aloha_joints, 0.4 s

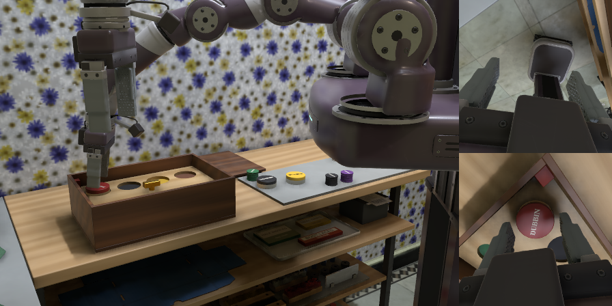R joints -6 73 17 37 0 45 -3, 640 -130 109, 14 2 -99, 15 -99 1, 63. L joints 4 20 8 105 0 46 -4, 442 216 338, 0 0 -100, 0 -100 0, 94. Torso joints 790. Camera 177 853 484, 14 -95 -29, -99 -14 -1
[0.071, 0.349, 0.146, 1.840, -0.001, 0.806, -0.070, 1.00, -0.101, 1.267, 0.294, 0.654, 0.002, 0.777, -0.051, 0.67, 0.790]

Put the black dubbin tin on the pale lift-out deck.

[0.071, 0.349, 0.146, 1.840, -0.001, 0.807, -0.070, 1.00, -0.032, 0.782, 0.536, 1.061, 0.001, 0.638, -0.009, 0.67, 0.789]
